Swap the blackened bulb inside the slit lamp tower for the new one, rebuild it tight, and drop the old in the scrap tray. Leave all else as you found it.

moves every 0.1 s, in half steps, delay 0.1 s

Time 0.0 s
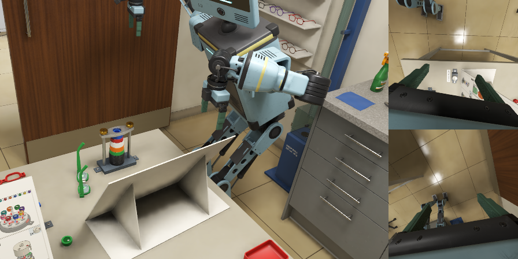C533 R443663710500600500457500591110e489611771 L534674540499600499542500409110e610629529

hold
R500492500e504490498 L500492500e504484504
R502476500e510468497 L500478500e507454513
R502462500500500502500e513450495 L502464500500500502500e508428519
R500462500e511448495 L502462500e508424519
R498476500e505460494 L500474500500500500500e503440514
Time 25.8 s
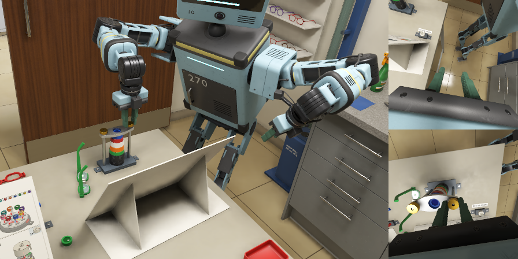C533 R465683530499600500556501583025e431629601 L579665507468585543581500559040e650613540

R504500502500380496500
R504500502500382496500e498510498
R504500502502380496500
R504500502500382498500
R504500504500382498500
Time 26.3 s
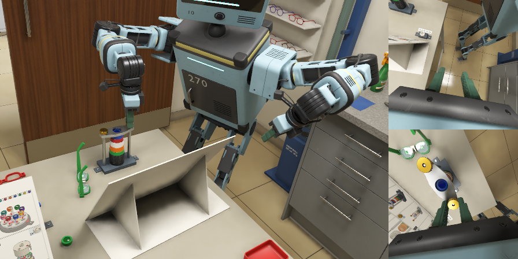C533 R465683530500600500450500586025e431632600 L579665507468585543581500559040e650613540

R504500504502380496500
R504500504502380496500e500504500
R502500504500382496500
R502500504500388496500
R502500504500422498500
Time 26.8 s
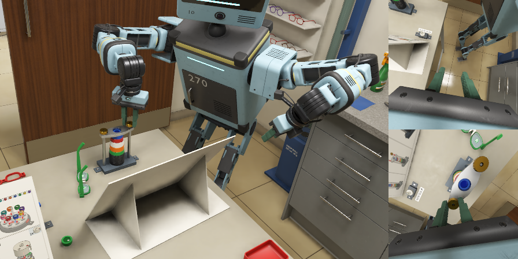C533 R465683530500600500400500504025e431634600 L580665507468585543581500559040e650613540

R502500504502466498500
hold
hold
R500500500500500500500
hold
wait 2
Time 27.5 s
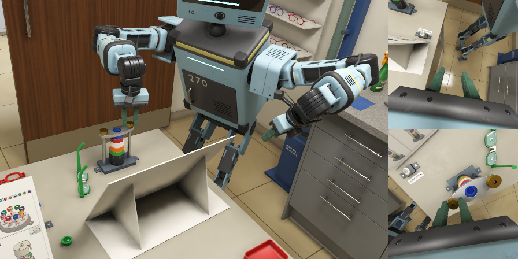C533 R465683530500600500405500468025e431635600 L580665507468585543581500559040e650613540

hold
R500500504502548500515
R500500504502596500500
R500500504500612500500
R500500502500614502500
R500500500502616502500
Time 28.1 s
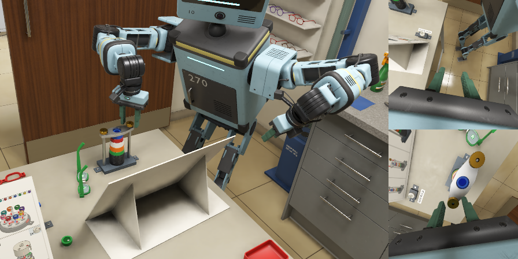C533 R465683531500600500410500544040e430634600 L580665507468585543581500559040e650613540

R500500498502618502500e504486500
R500500500500618502500
R500498500500618502500
R500500500500620502500
R500500500500618502500e502484502
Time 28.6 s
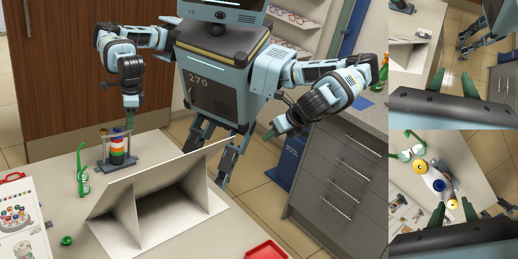C533 R465683530500600500500500600040e431631600 L580665507468585543581500559040e650613540

R502500500500618502500
R502500500502620502500
R500498500500620500500
R498500500500618502500
R500500500502618502500e506482503
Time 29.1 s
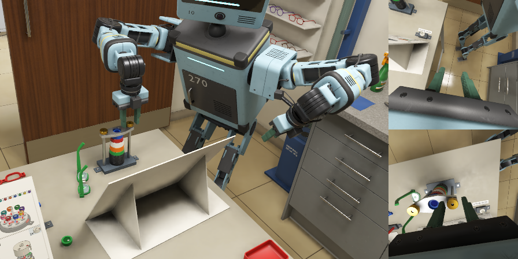C533 R465683531500600500585500553040e431629601 L580665507468585543581500559040e650613540

R502500500502618502500
R500500500502620502500
R500500500500620502500
R500500500500618502500
R500500500502618502500e508478503
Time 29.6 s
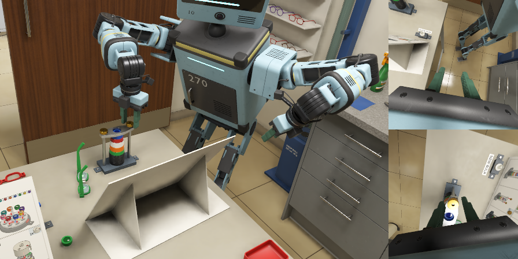C533 R465683531500600500584500446040e433624601 L580665507468585543581500559040e650613540

R500498500502618502500
R500500500502620502500
R500504500502618502500
R500498500500612502472
R500498500500538500500
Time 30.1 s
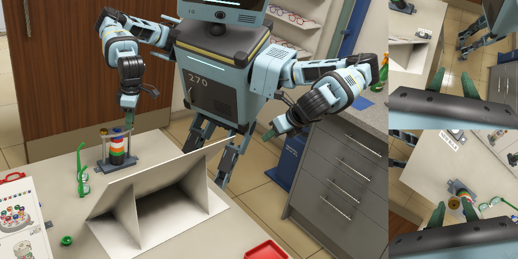C533 R465683530500600500490500401039e435619601 L580665507468585543581500559040e650613540

R500500500500444500500
R502500502500394498500e494514499
R502500502500380498500
R502500502500380498500
R500500502500380498500
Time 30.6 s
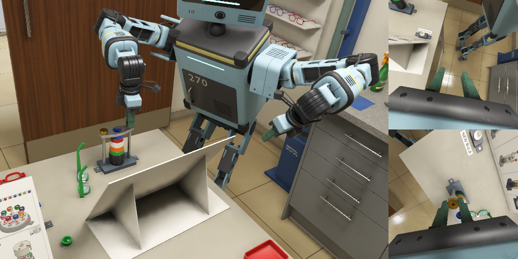C533 R465683530500600500550500413025e434621601 L579665507468585543581500559040e650613540

R500500502498378496500
R502500502498378496500e492516501
R502500502500382496500
R502500502500382496500
R502500502498380496500
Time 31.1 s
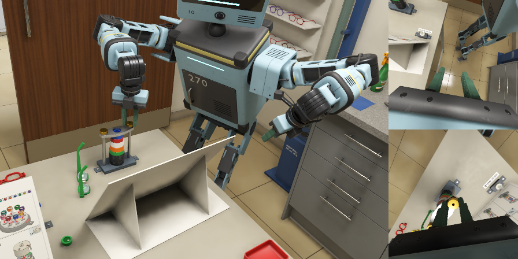C533 R465683530499600501600501507024e432626601 L579665507468585543581500559040e650613540

R502500502498380496500e494514499
R502500502500382496500
R502500502500382496500
R502500502502380496500
R502500502502380496500e500510496
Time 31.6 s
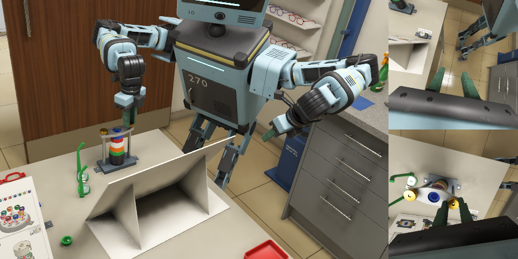C533 R465683530499600499526501597024e431631601 L579665507468585543581500559040e650613540

R502500502502380496500
R502500502502382496500
R502500502502382496500
R502500502500382498500e500506498
R502500502500382498500
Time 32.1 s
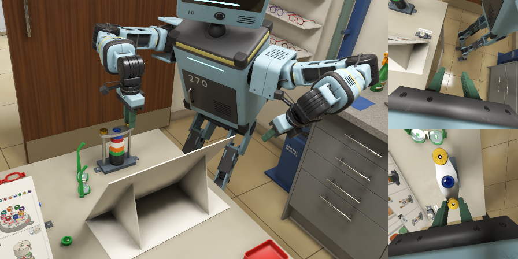C533 R465683530500600500424500565024e431633600 L580665507468585543581500559040e650613540

R502500504500386498500
R502500504500386498500
R502500504500386496500
R502500504500416496500
R500500504502462498500
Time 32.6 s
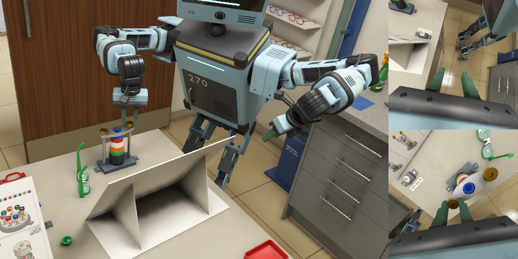C533 R465683530500600500403500477024e430635600 L580665507468585543581500559040e650613540

hold
hold
R500500502500500500500
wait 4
R500500500500500500500
hold
hold
hold
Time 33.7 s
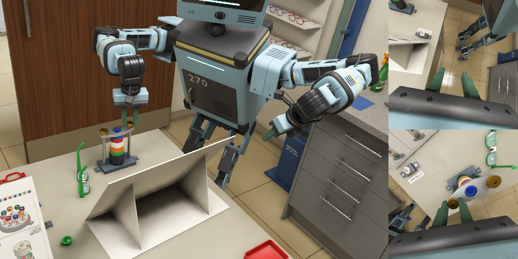C533 R465683530500600500406500467024e431636600 L580665507468585543581500559040e650613540

R500500502502546500515
R500500504502590500500
R500500502500606500500
R500500500500610502500
R500500500502612502500
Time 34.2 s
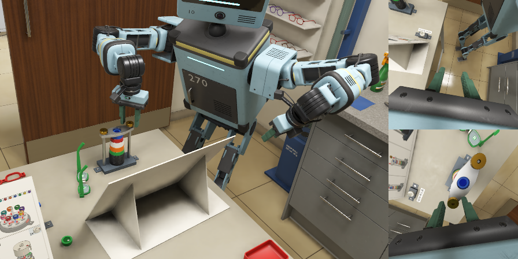C533 R465683530500600500405500530039e430636600 L580665507468585543581500559040e650613540

R502500500502614502500e502488502
R500500500500616502500
R500500500500616502500
R500500500500618502500
R500500500500618502500
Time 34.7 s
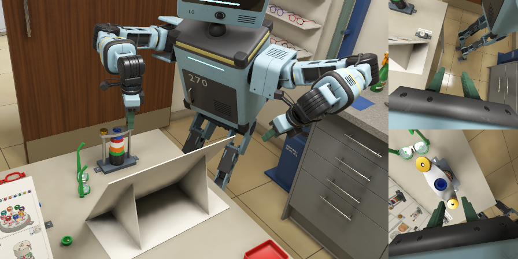C533 R465683530500600500493500600039e431633600 L580665507468585543581500559040e650613540

R500500500500620502500e502484502
R500500500502618500500
R500498500500618500500
R500500500500618502500
R500500500502620502500
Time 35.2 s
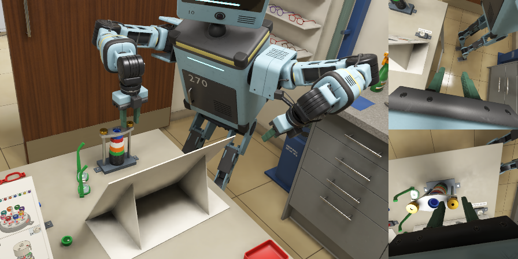C533 R465683530501600500581499559039e431630601 L580665507468585543581500559040e650613540

R502500500502620502500
R500500500502618502500e504482502
R500500500502618502500
R500498500500618502500
R500502500502620502500
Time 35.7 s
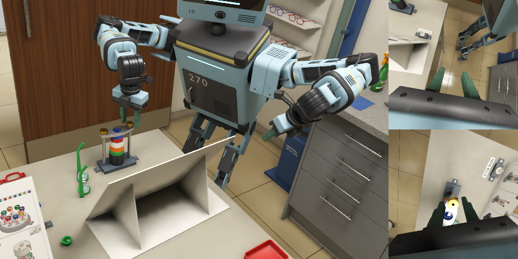C533 R465683531501600500583500444039e432626601 L580665507468585543581500559040e650613540

R500500500502620502500
R500500500502618502500e508480501
R500500500502618502500
R500500500502618502500
R500498500500566502472
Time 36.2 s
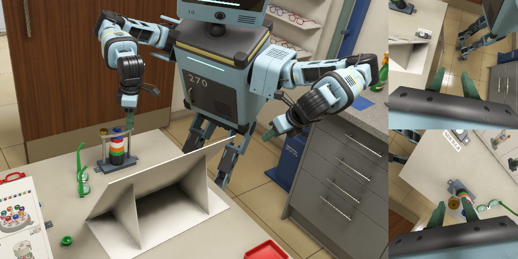C533 R465683530501600501496501400039e434622601 L580665507468585543581500559040e650613540

R500500500500470500500
R500500500498404498500
R502500502498382498500e494512499
R502500502500380498500
R502500502500378498500
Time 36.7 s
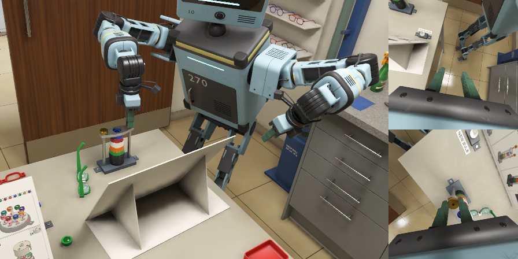C533 R465683530500600500544500410024e433623601 L579665507468585543581500559040e650613540

R502500502498380498500
R502500502500378496500
R502500502500380496500
R502500502498380496500e496512498
R502500502498380496500
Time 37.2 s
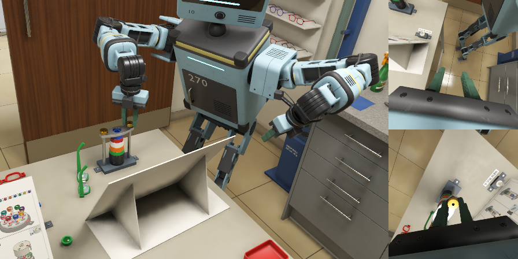C533 R465683530500600500600500500024e432628601 L580665507468585543581500559040e650613540

R502500502500380496500
R502500502500380496500
R502500502500380496500
R502500502500380496500e498510498
R502500502500382496500
